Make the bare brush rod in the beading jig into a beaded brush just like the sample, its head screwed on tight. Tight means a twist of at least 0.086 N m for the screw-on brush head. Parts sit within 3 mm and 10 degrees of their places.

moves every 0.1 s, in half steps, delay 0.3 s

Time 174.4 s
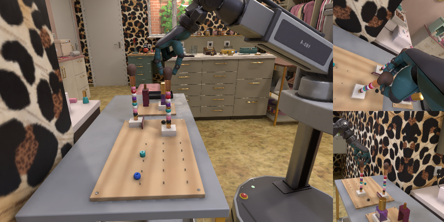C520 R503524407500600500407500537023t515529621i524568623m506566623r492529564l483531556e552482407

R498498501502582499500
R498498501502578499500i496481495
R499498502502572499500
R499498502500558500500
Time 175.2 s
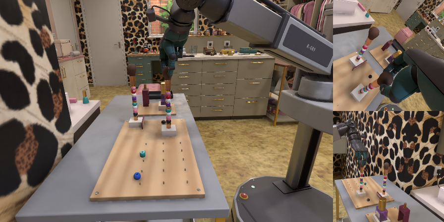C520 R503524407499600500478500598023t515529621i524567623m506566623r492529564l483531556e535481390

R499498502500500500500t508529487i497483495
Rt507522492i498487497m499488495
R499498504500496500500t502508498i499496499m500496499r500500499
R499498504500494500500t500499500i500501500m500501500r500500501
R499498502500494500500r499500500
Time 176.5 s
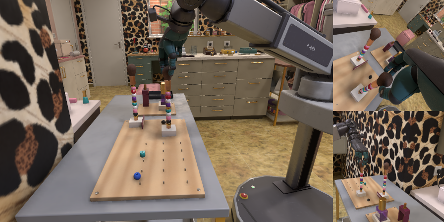C520 R503524407500600500455500589038t515521622i524575623m506573623r492529568l483531559e540481393

R499500502499388502500r500501503l500501502
R499500502499388502500r500501503l500501503
R499500502498386501500r500501503
R499500502498386501500r500501503l500501502
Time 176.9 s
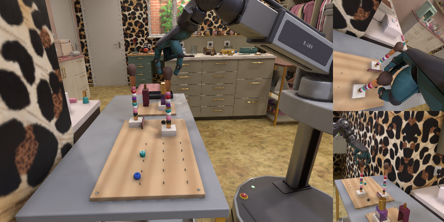C520 R503524407501600501406501533038t515521622i524574623m506574623r492530574l482531565e552482408

R499498502496388501500l500501502
R498498501496392501500l500501503
R496500501498400499500t500501500i500498500m500497500l500500503
R497500503498434499500t500505500i500494500m500494500
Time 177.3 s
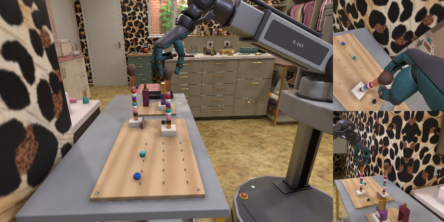C520 R503524407500600501411501455038t515521622i524574623m506574623r492531577l482532568e549482425

R497500503498470499500t500508500m500494500
Ri500494500m500494500
Rt500499500i500497500m500497499
Rt501511496i499493498m500493497r500499498l501500499
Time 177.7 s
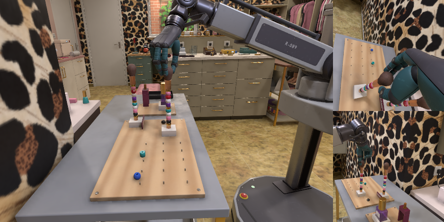C520 R503524408500600500443500418028t515526622i524569623m506569623r492531578l482532571e539482433

Rt503525491i498487497m499488495r500499496l501499496
R498500501500502500500t504534485i498484495m499484493l502499496
R500500500500516500500t504532486r500499496l502499496
R500500500500532500500t504532486i498482495m500483493r500499496l502499496
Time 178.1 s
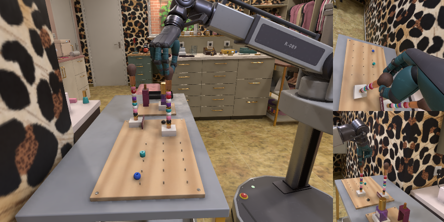C520 R503524408500600500443500418025t515526621i523567623m506566623r492531577l482532569e539482433

R500500500500554500500r500499496l501499496
R498500501500570500500m499483493r500499496l501499496
R498500501501564502500t507532486r500499496l500500497
R498500501501550502500t510531486i497485496r500499496l500500497
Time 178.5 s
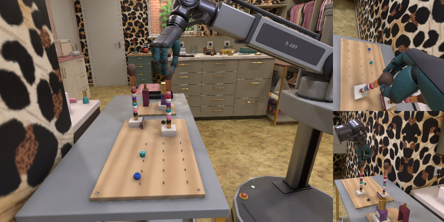C520 R503524408500600500427500432024t513528621i525566623m507567623r492530572l484530563e544482431

R499500502500542500500t512530487r500499496
R499498502500538500500r500499496l500501498
R499498502501528502500t513528488r500500496
R499500502500496500500t515527489i496486496m499483493l500501499
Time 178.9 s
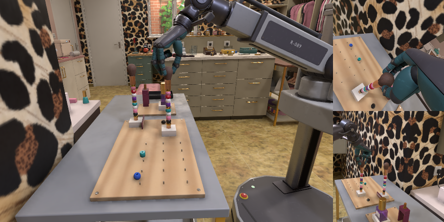C520 R503524407500600499406500465023t509529621i525565623m506567623r492528568l483530559e550483424

Rt516528488
Rr499501498
hold
hold
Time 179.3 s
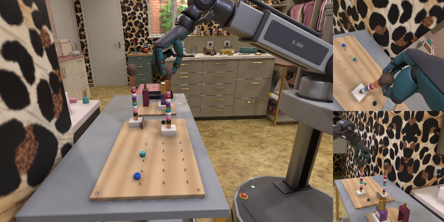C520 R503524407500600499405500469023t510529621i525565623m506567623r492528565l483531557e551483423

R499500504500512500500t516528488r500500498
R499500504502520499500
R499500504502516499500t517527489
Rm499484493
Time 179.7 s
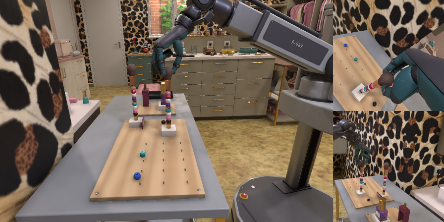C520 R503524407500600499404500471023t510529621i525565623m506567623r492529564l483531557e551483423

Rt516527489
Rt512526489
R499500504500504500500
R499500504500512500500
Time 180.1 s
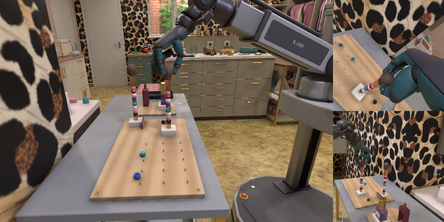C520 R503524407500600500403500477023t515528621i525565623m506567623r492529564l483531557e551483421

R499498504500518500500
R499498504500516500500
Rt502524489m499483493
Rt492520491i498490497m500484494
Rt490517493m500485495
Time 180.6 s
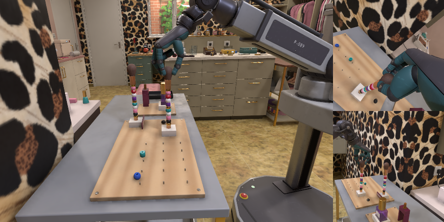C520 R503524407500600500401499485012t528536619i523560621m506565622r492529564l483531557e552483419

R500498508499504498500t491516493i499492498
R500498506499516498500t492514494i499494499m499487495
R500498506500528500500t492509497i500497500m499489496l501500500
R500498506500536500500t492504499i500499500m499491497
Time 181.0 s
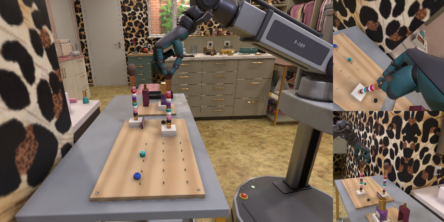C520 R503524407500600500401500487010t526537619i523558621m507565623r492529564l483531557e553483419

R502498508501538498500t491501500i500501500m500493498
R500500508501540498500t492499500i500502500m500494498l501500501
R500500508502540499500t493498500i500503500m500494498r500501500l501500503
R500500508500540500500t493498500m499494498r500501502l501500505
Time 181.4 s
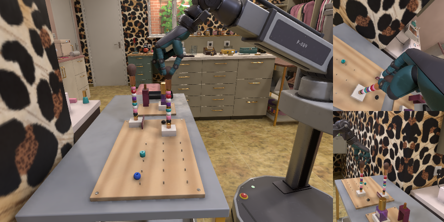C520 R503524407499600499401500510013t523535620i523559622m506567624r492529564l483531556e553483414

R502500506499540498500m499495498r499501504l500500506
R502500506501540498500t495506499i500498500m499493498
R502500506502538499500t497514496i499494499m500490497r499500500l500500502
R502500506502538499500t499522491i498490497m499485494r500500497l501500500
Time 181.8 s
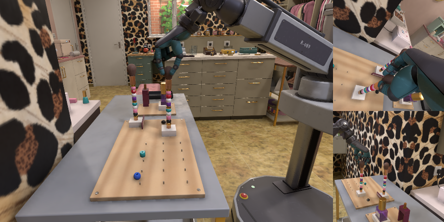C520 R502524407500600499409500541020t521530621i523562622m506568624r492530568l483531560e552483407

R502500506499538498500t500520491m499485494r500500496l501500498
R502500506499540498500t500517493i499494498m499486495l501500497
R502498506501540498500t502516494i499495499r500500496
R504498507501540498500i499496499r500499496
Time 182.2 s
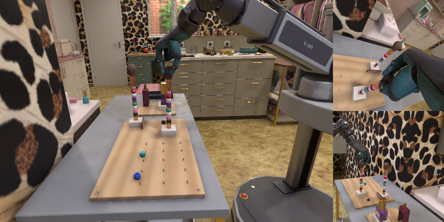C520 R502524407499600499421500561018t519532621i523560622m507568624r492530568l483531560e549482401

R504498507501540498500m498486495
R504498507499540498500t501514495l501500500
R506498507499540498500t499511496i500499500
R506498507499540498500t499509497i500501500m499488496
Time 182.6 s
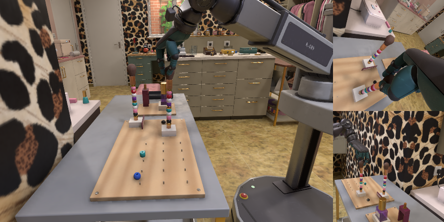C520 R502524407499600500441500581013t521535620i523557621m507567624r492529565l483531557e544482395

R506498505501540498500t494505498i500501500m499490496
R506498505501540498500t494503499m499491497
R506498505499538498500t495503499i500501501m499491497
R506498505499524498500m499491497
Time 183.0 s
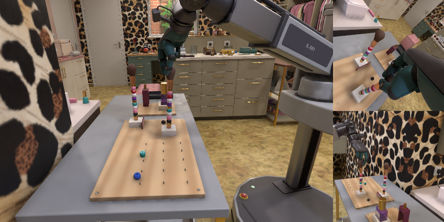C520 R502524407499600500466500594012t522536620i523557621m507567624r492529564l483531557e538482391

R505498503499510498500t497506498
R507498502t498505498m499492497
Rt498502499i500501500m499493498r500501499
Rt498501500i500502500m499494498r500501501l501500503
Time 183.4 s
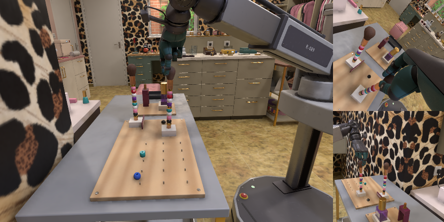C520 R502524408499600500483500598015t520533621i523559622m507567624r492529564l483531557e533481390

Rt497500500i500503500m499495498r499501503l500500505
R501498502500500500500t496499500r499500504l500500506
Rt496500500m500495499r499500504l500501506
Rm500495499r500500503
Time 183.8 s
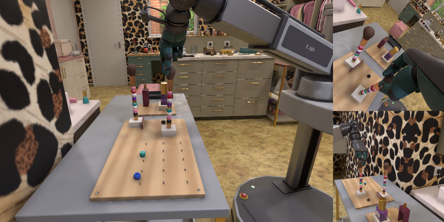C520 R502524408499600500483500599018t521532621i523561623m507568624r492529566l483531559e533481390

Rl501501504
R499500502500500500500
hold
R500500500
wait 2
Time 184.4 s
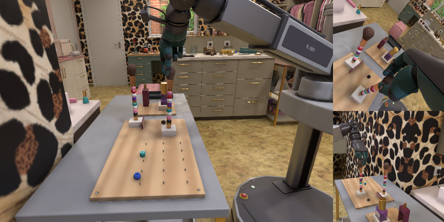C520 R502524408498600500483499599020t519530622i523562622m507567624r492530572l483531565e533481390

hold
Rr500501500l500500501
Rt499501500m500498499r500501500
Rt500499500m500501500r500500499l501500500
Ri500501500r500499499l501500500
Rt500499500i500502500m500501500
Rt500499500i500502500m500501500
Rt499497500i500503500m500502500
Rt498493500i500507500m500506499r500500501l500500501
Rt497491500i500511501m500508499r499501503l500500502
Rt497494500m500506499l500500504
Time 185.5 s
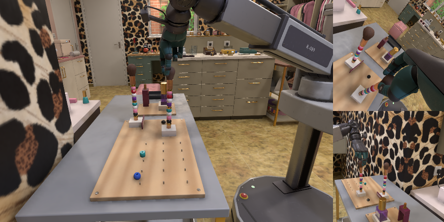C520 R502524408498600500483500599024t520528622i523564622m507570624r492530573l483531565e533481389

R499500502m500502499r500501503l500501502
Rt498499500r500501502l500501502
Ri501501500l500501502
R500500500499496498500l500501503
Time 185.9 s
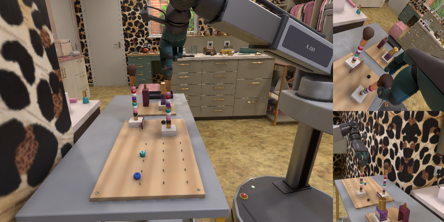C520 R502524408498600500483500599041t516520622i523575623m507577623r492531577l482531567e533481389

R504500501499488496500t500501500i500499500m500499500
R504500501499466498500t500503500i500497500
R501500502500442500500t500507499i499495500m499497500r500499498l500500499
R499500502500418500500t500501500i500499500m500498500r500499500l500500501
R499500502500402500500i500501500m500499500
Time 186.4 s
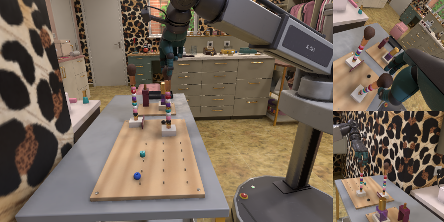C520 R503524408500600500477500597041t515520622i524575623m507576623r491532578l482532570e536481391

R499500502500392500500
R500500500500390500500
R499500502499392502500r500500499
R499500502499400502500t500501500i500497500m500499500
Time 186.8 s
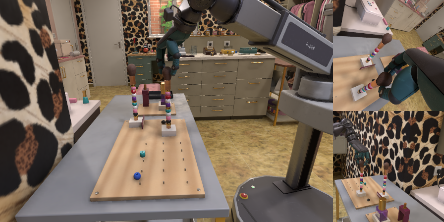C520 R503524408501600500425501566037t515522622i523573623m506574623r491531578l482532570e549482402

R499500502499430502500t500504500i500494500m500496500
R501500502498466501500t500508500i500493500m500492500
R501500502498490501500t500504500i500493500m500495500
Rt500499500i500498500m500495500
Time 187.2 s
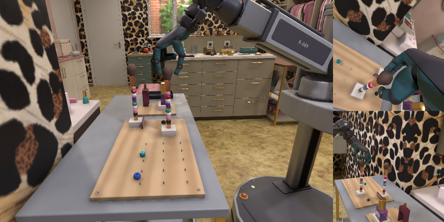C520 R503524408500600501400500499036t515522622i524572623m506573623r491531578l482532570e553483417

R498500501t500504499i500495499m500499500
Rt502519494i499489497m499493497r500499497l501500498
Rt503531488i498483496m499488495r500499496l501499496
R498500501500512500500t504534485i497480495m499486494r500499496l502499496
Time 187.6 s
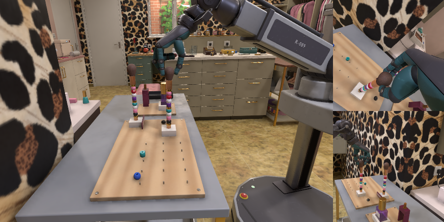C520 R503524408500600500400500491028t515524622i524568624m506566623r491531578l482532570e553483418

R498498501500526500500t504531487r500499496l502500496
R498498501500532500500t504523491i497484496m500492497r500499496l502500496
R498500501500530500500t504526490i497483496m500491497r500499496l501499496
R498500501500528500500t505525490i497484496r500499496l500499496
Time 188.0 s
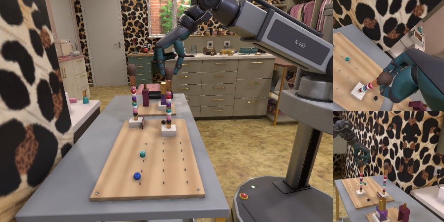C520 R503524408500600500400500497023t514528621i525567623m505564622r492530575l483531566e553483416

R500500500500528500500t506522492i497486497m500492497r500499496l500499496
R501500502500526500500t508523491i497485496m500491496r500499496
R501500502500526500500t509524491m500490496r500499496l500501498
R498500501500526500500t509522492m500491496r500500496
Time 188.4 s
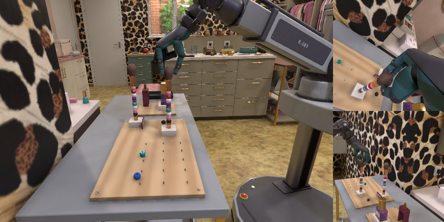C520 R503524408500600500402500518023t512528621i524566623m506565622r492529570l484530561e553483411

R498500501499528498500t510522492l500501499
R498500501500522500500t511522492r500500497
R500498500500516500500
R498500501500500500500t513523491i497485496r500501498
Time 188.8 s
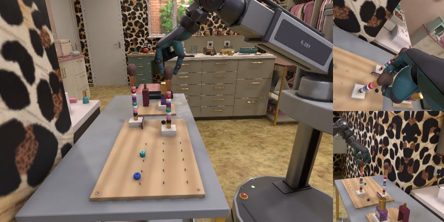C520 R503524408500600500407500536022t510528621i524566623m506564622r492528566l483531557e552483407

R499500502
Rt514523491r500501498
hold
hold
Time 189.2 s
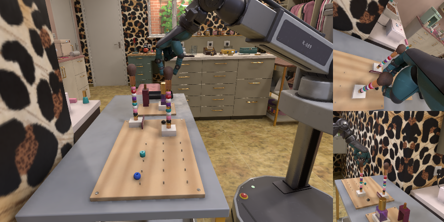C520 R503524408500600500409500541022t510529621i524566623m506564622r492528565l483531557e552483407

R498500501500498500500t514523491i497483495m499490496
R498500501500496500500t511518494i497487497m500492497
Rt503506498i499495499m500498499r500500499
Rt499500500i500501500m500501500r500500501
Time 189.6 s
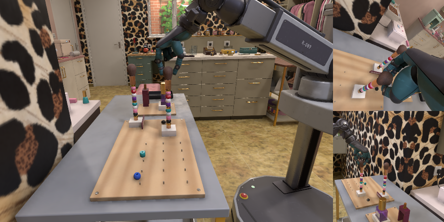C520 R503524408500600500409500540022t511529621i525567623m506564622r492529564l483531557e552483407

Rt499499500m500501500r499500500
Rm500501500r500500499
Rt501499500i500501500m500501500r500500499
Rt501497500i499503500m500503500
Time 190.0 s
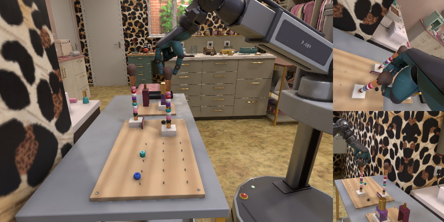C520 R503524408500600500408500539025t511527621i525568623m506565622r492529565l483531557e552483407

Rt502493500i499507500m500507500r500500503l500500503
Rt503495501i499505500r499501507l500500505
Rm500505501r499501505l500501510
Rt502500501i500499500r500500503l500500505
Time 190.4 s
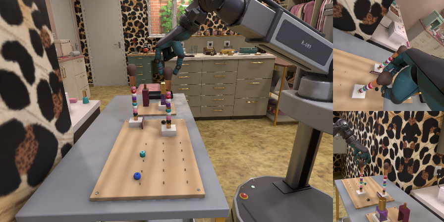C520 R503524408500600500408500539030t511525621i524571623m506568622r492529565l483531557e552483407

Ri500499500r500501503l500500503
Rt501500500r500501503l500500502
Rl500501502
Rr500501503l500501502
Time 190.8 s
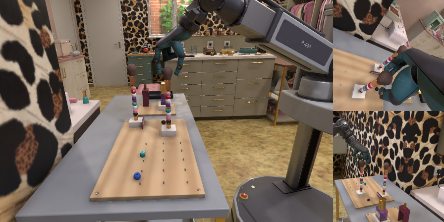C520 R503524408500600500408500539038t514521622i524574623m506574623r492530574l482531565e552483407

R499496502r499501503l500501502
R501476502497506503500t501496500i500504500m500504500l500501505
R503456503492514507500m500505500
R506448505486522510500r500500501l500500502
R510452505483526511500t500498500l500500501
R515458508481528512500
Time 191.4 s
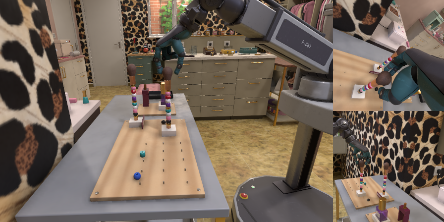C520 R503521408498600498409499542042t515519622i524576623m506576623r491531578l482532569e553479407

R521464508481526512500
R530468510481526512500
R537474512483526511500
R539476513484524511500
